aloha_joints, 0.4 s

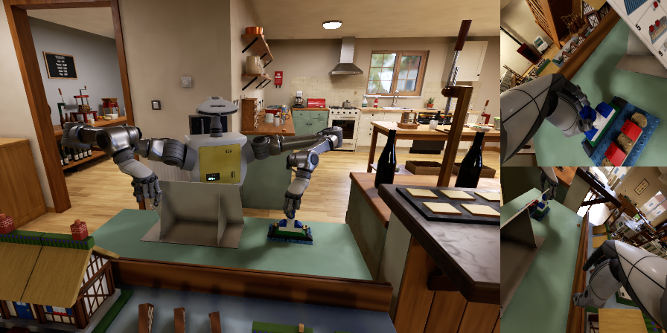R joints 126 112 -107 133 115 -58 -2, 463 -358 259, -2 -1 -100, 71 70 -2, 34, tips 13 16 134, 16 86 135, 7 47 80, -11 43 71. L joints 75 84 -73 140 79 -45 24, 511 190 129, 0 1 -100, -58 82 0, 24, tips 15 -30 134, 26 -71 136, 7 -70 135, -11 -46 60. Torso joints 544. Base. Camera 1336 -342 637, -88 37 -30, 38 92 0
[1.316, 1.465, -1.280, 2.438, 1.383, -0.794, 0.423, 0.23, 0.015, -0.030, 0.134, 0.026, -0.071, 0.136, 0.007, -0.070, 0.135, -0.011, -0.046, 0.060, 2.199, 1.948, -1.865, 2.328, 2.012, -1.015, -0.027, 0.33, 0.013, 0.016, 0.134, 0.016, 0.086, 0.135, 0.007, 0.047, 0.080, -0.011, 0.043, 0.071, 0.544, 0.000, 0.000, 0.000]

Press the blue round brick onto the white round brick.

[1.311, 1.453, -1.283, 2.426, 1.378, -0.793, 0.419, 0.09, 0.015, -0.047, 0.129, 0.025, -0.060, 0.132, 0.006, -0.063, 0.132, -0.011, -0.046, 0.060, 2.199, 1.946, -1.865, 2.327, 2.012, -1.015, -0.028, 0.33, 0.013, 0.016, 0.134, 0.016, 0.086, 0.136, 0.007, 0.047, 0.080, -0.011, 0.043, 0.071, 0.543, 0.000, 0.000, 0.000]
